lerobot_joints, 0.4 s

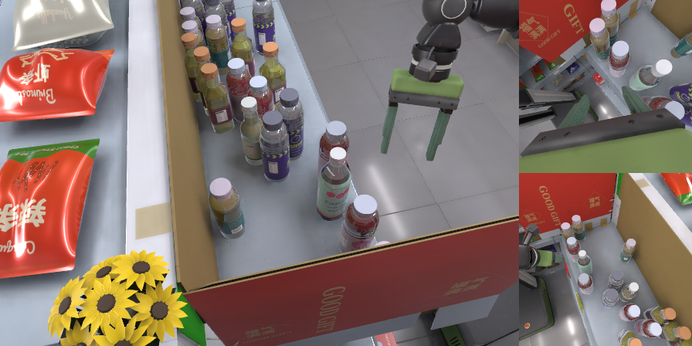R joints -71 59 24 -87 97, 144 595 225, -36 19 -91, 45 89 0, 72. Torso joints 958. Camera -248 910 809, 57 -4 -82, -19 -98 -9
{"j1.pos": -71.1, "j2.pos": 58.8, "j3.pos": 23.9, "j4.pos": -86.7, "j5.pos": 96.9, "grip.pos": 65, "t1.pos": 958.5}

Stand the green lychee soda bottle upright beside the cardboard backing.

{"j1.pos": -67.6, "j2.pos": 71.1, "j3.pos": 37.1, "j4.pos": -77.3, "j5.pos": 105.7, "grip.pos": 65, "t1.pos": 958.7}
